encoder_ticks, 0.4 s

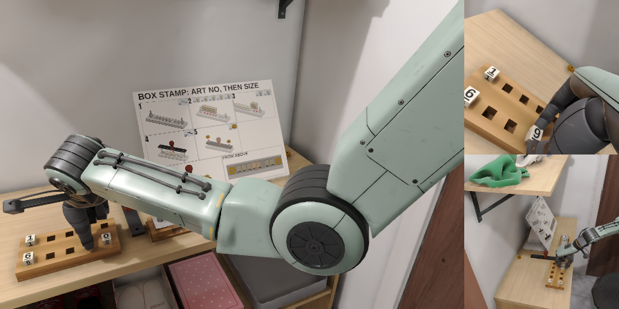R joints -67 21 75 -28 -70 50, 401 545 50, 2 1 -100, 94 34 2, 7, tips 19 36 148, 21 72 150, 8 52 83, -13 48 74. Torso joints 731. Camera -139 291 508, 89 -6 -45, -6 -100 3
1290,2288,2900,1724,1253,2619,7,19,36,148,21,72,150,8,52,83,-13,48,74,731

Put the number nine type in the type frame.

1327,2252,3026,1754,1189,2542,0,20,48,145,23,60,146,8,52,78,-13,49,70,731
